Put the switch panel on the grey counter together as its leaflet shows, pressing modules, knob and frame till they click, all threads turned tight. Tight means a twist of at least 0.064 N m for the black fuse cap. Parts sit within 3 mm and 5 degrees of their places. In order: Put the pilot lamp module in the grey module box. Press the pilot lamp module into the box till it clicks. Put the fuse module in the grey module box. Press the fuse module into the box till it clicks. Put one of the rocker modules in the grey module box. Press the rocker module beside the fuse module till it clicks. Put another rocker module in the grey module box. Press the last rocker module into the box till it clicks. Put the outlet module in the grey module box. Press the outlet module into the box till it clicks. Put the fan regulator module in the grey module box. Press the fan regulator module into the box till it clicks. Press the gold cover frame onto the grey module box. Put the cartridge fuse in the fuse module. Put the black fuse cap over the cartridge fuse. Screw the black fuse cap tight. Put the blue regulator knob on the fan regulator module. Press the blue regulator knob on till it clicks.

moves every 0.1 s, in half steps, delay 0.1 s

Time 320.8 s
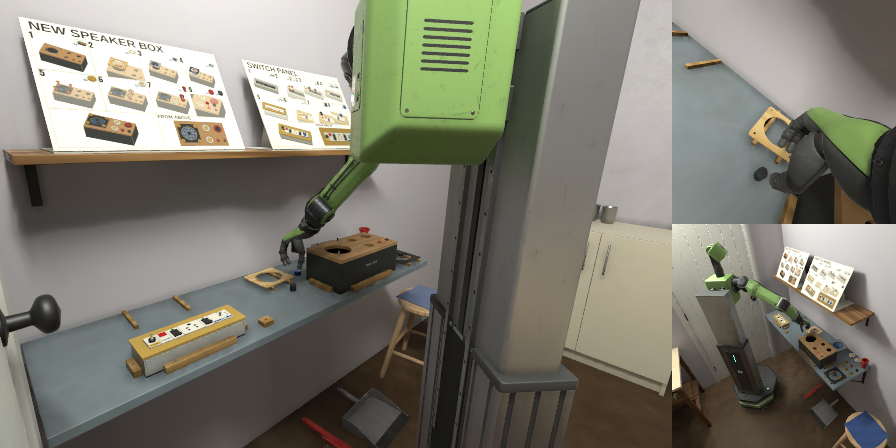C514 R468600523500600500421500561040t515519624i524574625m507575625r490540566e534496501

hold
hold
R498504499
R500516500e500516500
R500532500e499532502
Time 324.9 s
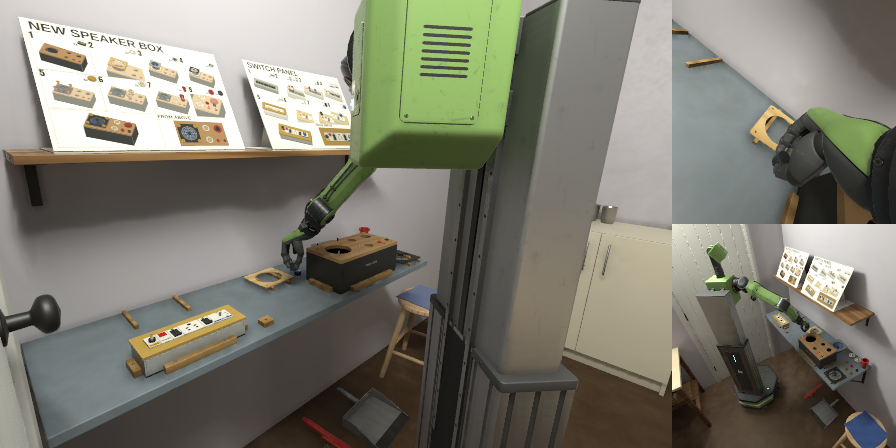C514 R468601523500600500421500561013t515533623i523562625m505561624r490543556e534496501

hold
hold
hold
B500500504
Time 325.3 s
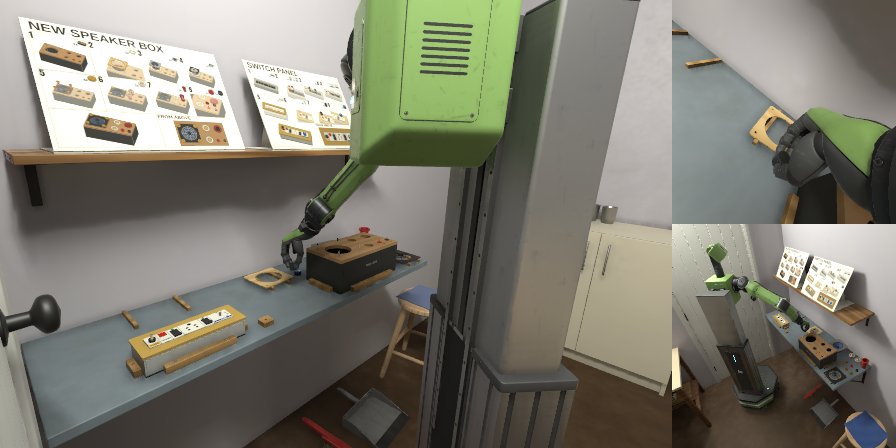C514 R468601523500600500421500561013t515533623i523562625m505561624r490543556e534496501

B500500517
R500500500 B500500534
R496500498 B500500545
B500500543
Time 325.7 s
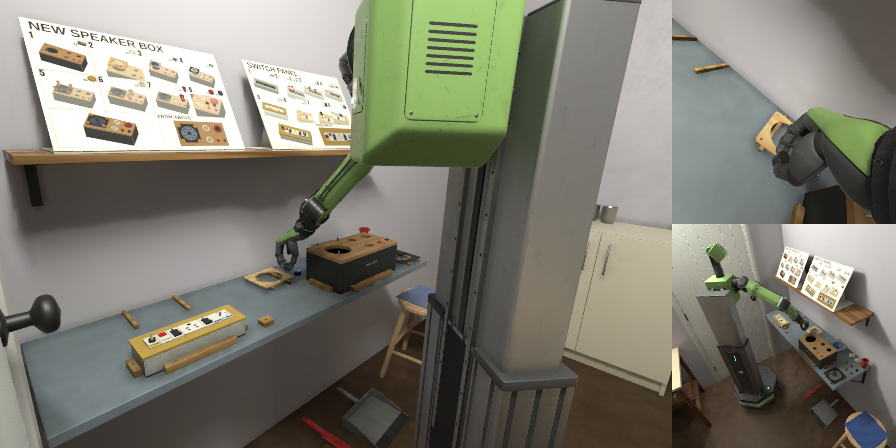C514 R462601519500600499418500557013t515533623i523562625m505561624r490543556e528496501

B500500529
B503500511
R505500503 B514500500
B529500498
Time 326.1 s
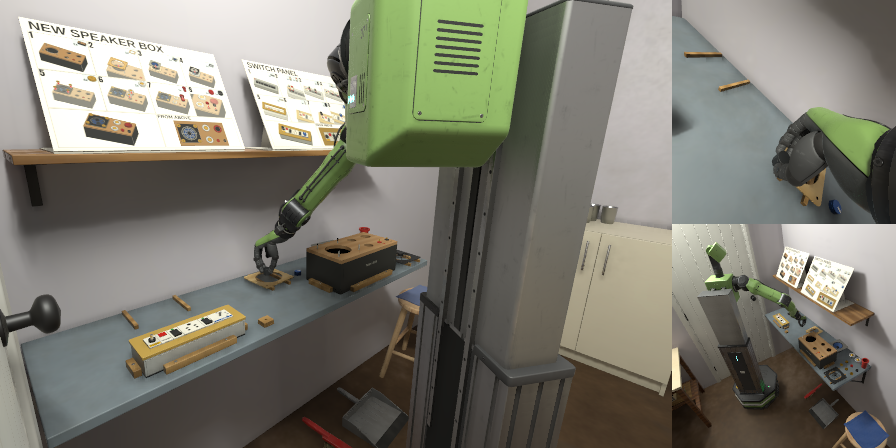C514 R449601511500600500413500550013t515533623i523562625m505561624r490543556e517496499

B541500499
B546500500
B542500500
B529500500
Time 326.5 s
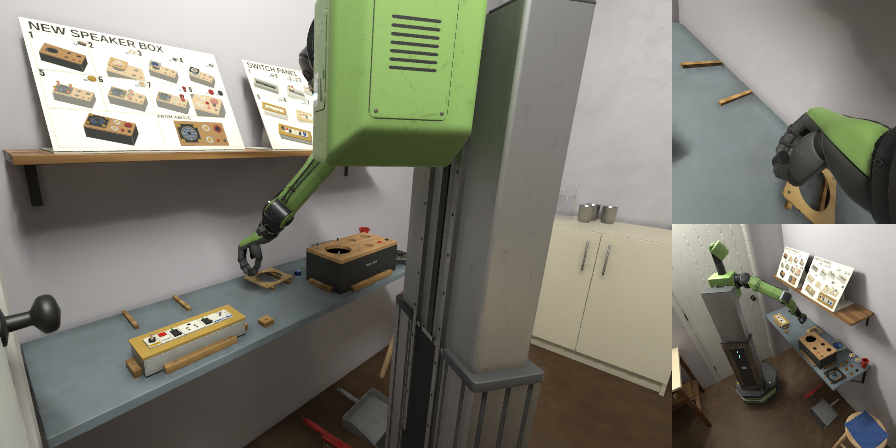C514 R434601508500600500413500550013t515533623i523562625m505561624r490543556e503496496

B513500501
Rt500516495 B502500509
B499500525
R498498496 B499500544
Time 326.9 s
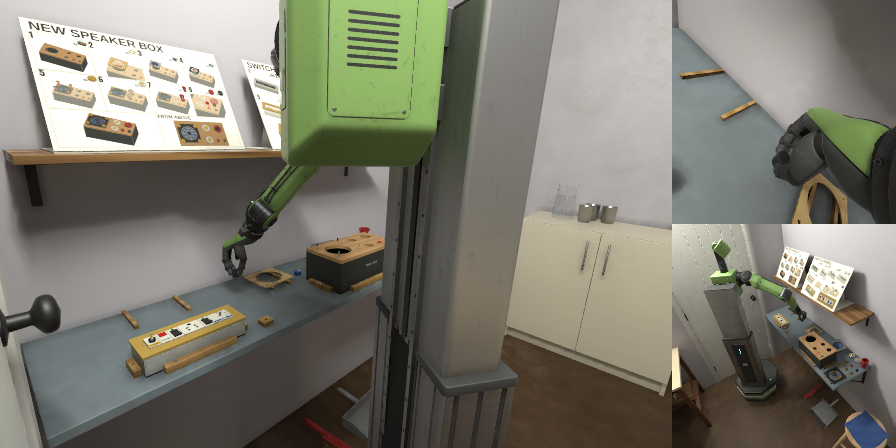C514 R425601505500600500412500548013t515533623i523561625m505561624r490543556e491496493

B500500557
R493500495 B500500564
B500500565
R503498500 B500500560
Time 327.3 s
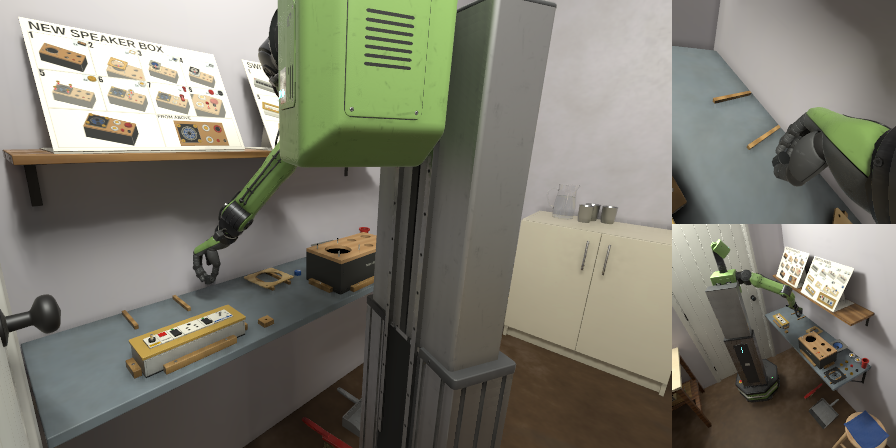C514 R406601490500600500406500535013t514533624i523561625m505561624r490543556e476496489

B500500550
B500500536
B500500518
R501500502
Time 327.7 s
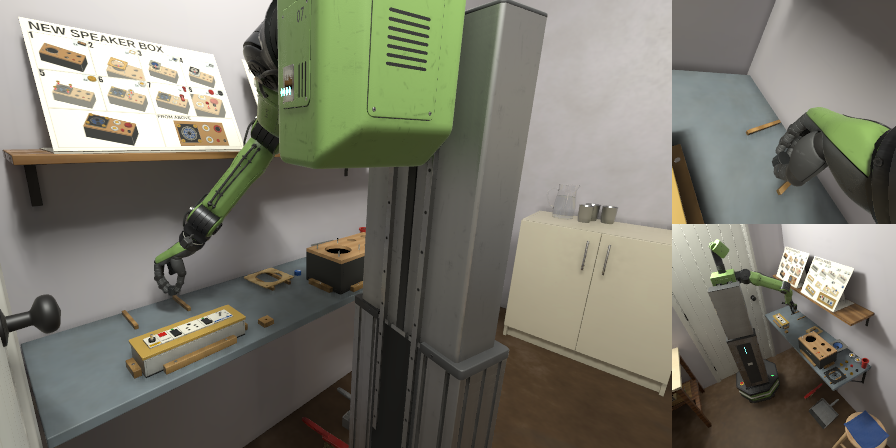C514 R390601471500600500402500519013t514533624i523561625m505561624r490543556e458496481

R504500505
hold
hold
hold
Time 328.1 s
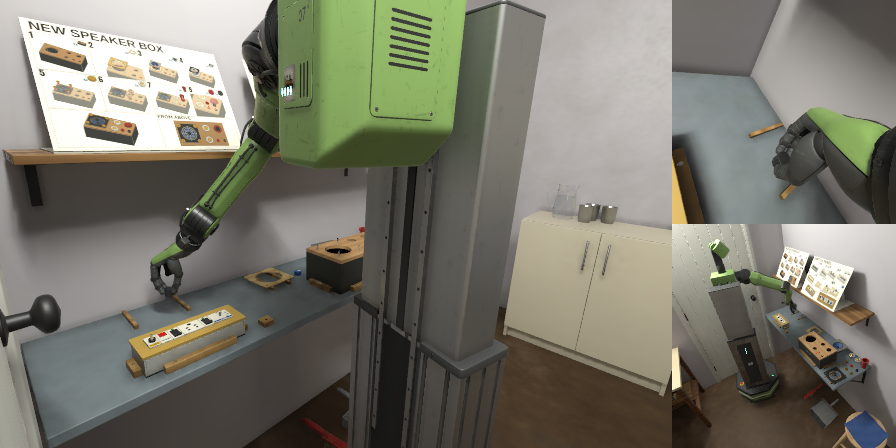C514 R390601471500600500402500519013t514533624i523561625m505561624r490543556e459496481

R503496479500494500500
R505492456499488498500t502517494m500492497
R508488435499482498500
R512484421502476499500
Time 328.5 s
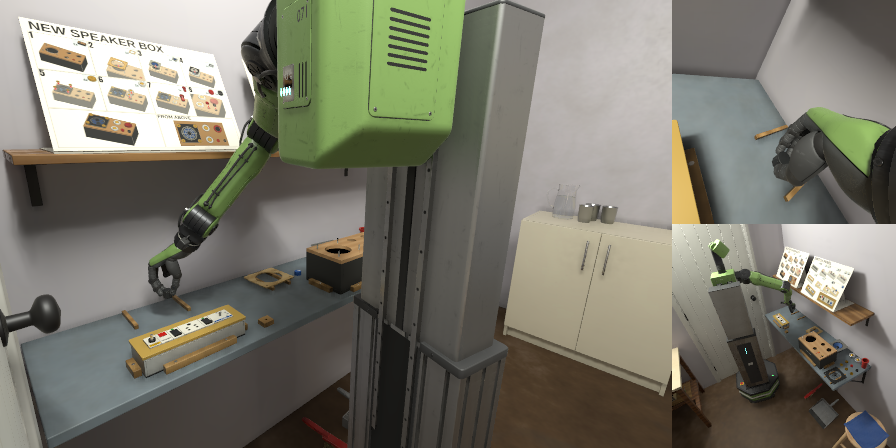C514 R391600465501600499401501513013t514533624i523561625m505561625r490543556e458496482

R513480414502474499500
R516476415500476500500
R520474416499476498500
R522472418498476501500
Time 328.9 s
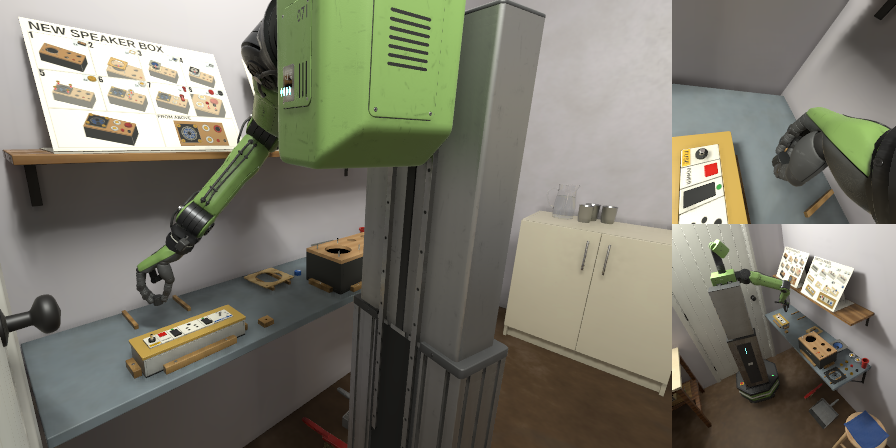C514 R394596447501600500400501495013t515533624i523561625m505561625r490543556e457494482

R525470418498474501500
R526468422498476501500
R523470438500480500500
R519476455500484500500
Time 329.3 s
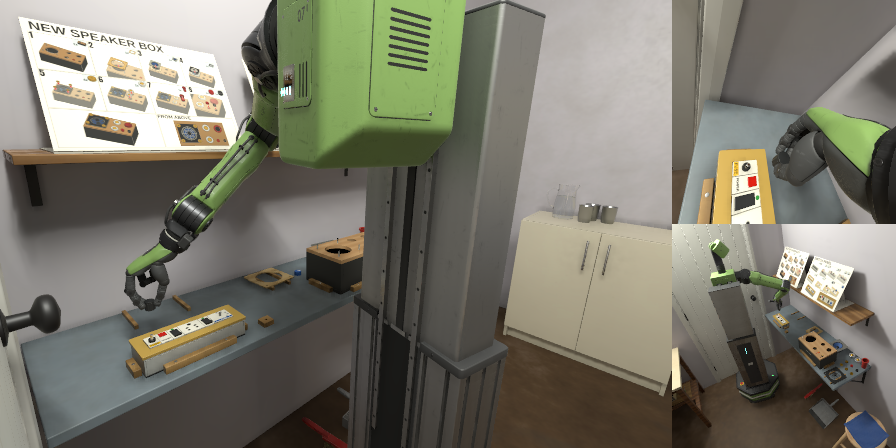C514 R398590432500600500402500479013t515533624i523561625m505561625r490543556e457494482

R512488477
hold
hold
R500500500
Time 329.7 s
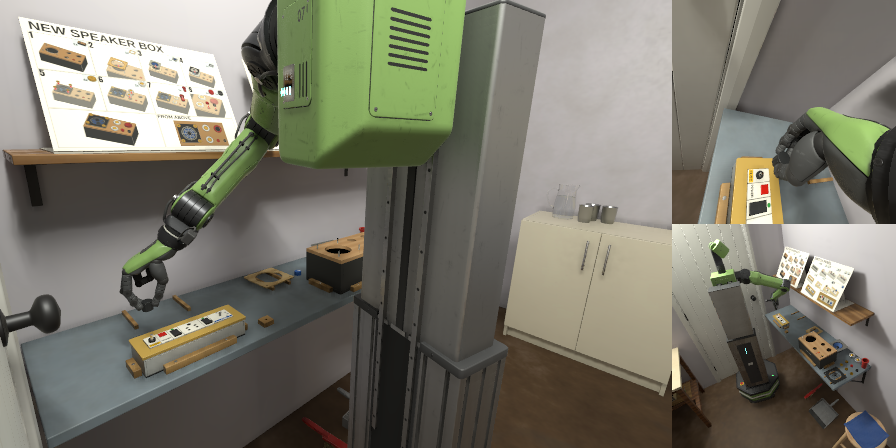C514 R401587426500600500404500472013t515533624i523561625m505561625r490543556e457493482

R499500498500498500500
R500500497500494500500
R500500500500488500500
R500502500500480500500
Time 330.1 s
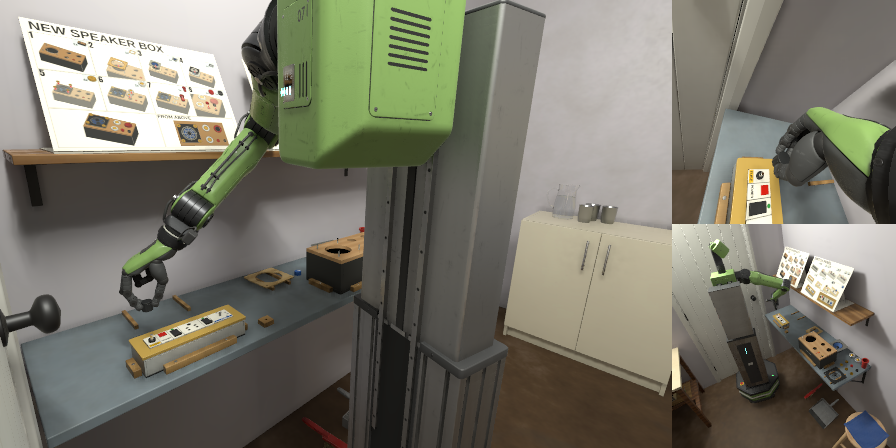C514 R401587425500600500405500469013t515533624i523561625m505561625r490543556e456493482

R500502500499476498500
R500500500499476498500
R502500499500476500500
R503502500500478500500
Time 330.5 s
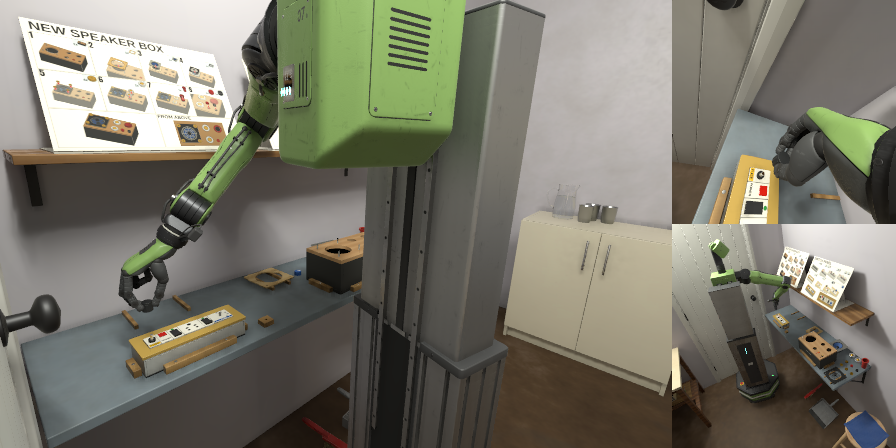C514 R401587425501600499412500453013t515533624i523561625m505561625r490543556e452489482

R501500502500484500500
R500500500500492500500
hold
hold
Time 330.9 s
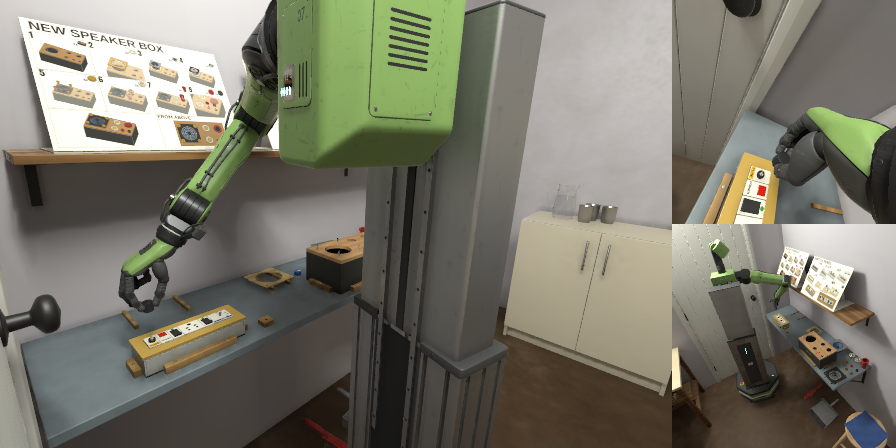C514 R401587426500600499417500445013t515533624i523561625m505561625r490543556e450487482

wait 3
R500510500e497508500
R500526500e497524500
R500542500e503542500
R499548498e508550501
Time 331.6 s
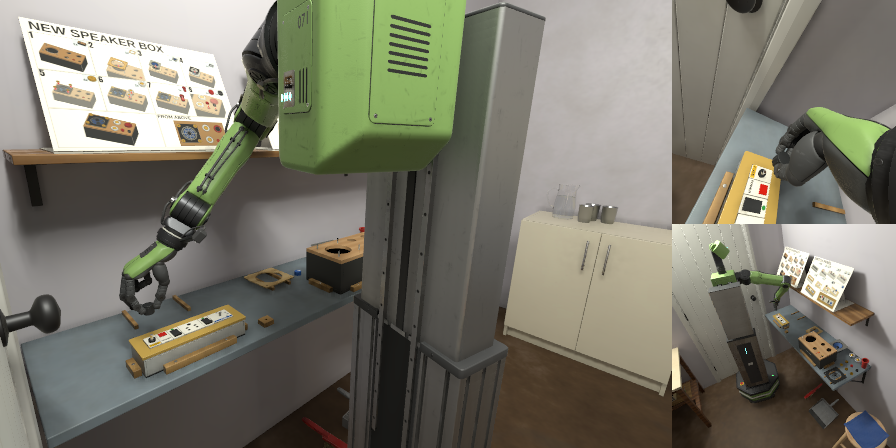C514 R401591426501600500417500445013t515533624i523561625m505561625r490543556e450492482

R499548498e506550500
R500540497e494538500
R500524497e492522499
hold
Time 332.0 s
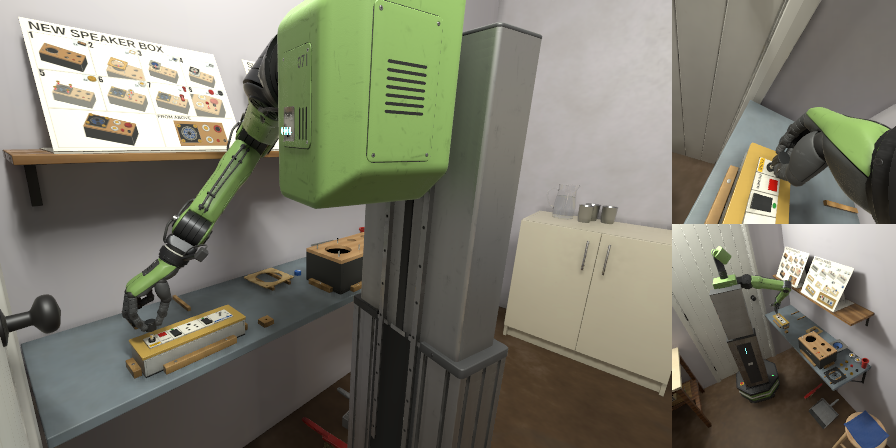C514 R401601426501600499417500445013t515533624i523561625m505561625r490543556e450500482

hold
hold
hold
hold
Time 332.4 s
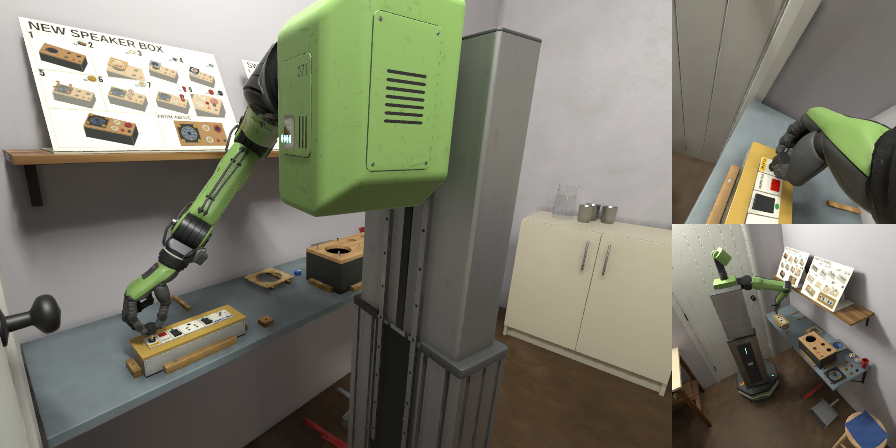C514 R401601426501600499417500445013t515533624i523561625m505561625r490543556e450500482

hold
R498502501
hold
R500500500
hold
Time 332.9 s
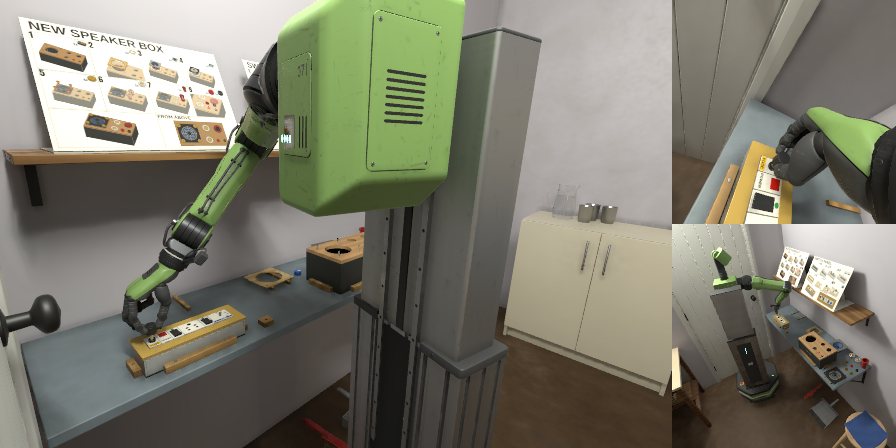C514 R401601426501600499417500445013t515533624i523561625m505561625r490543556e450500482

hold
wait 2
R500508500e500508500
R500522500e500520500
R500528500e500528500
